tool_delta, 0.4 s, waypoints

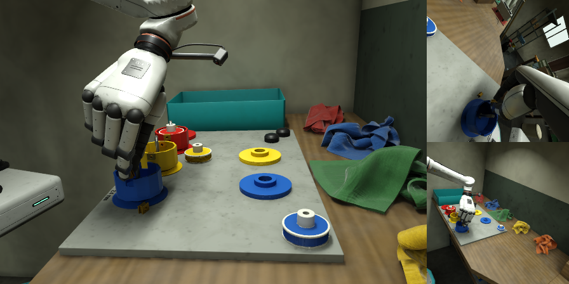R -157 205 530, -28 96 8, -22 2 -98, 0, tips 22 53 176, 23 80 178, 9 63 92, -14 59 82, -31 59 74. Base. Camera 1095, -2 30 95, 100 5 0

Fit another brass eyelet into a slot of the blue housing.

R499500502t500505499i500496499m500500500r500500500l501500500 B500500500
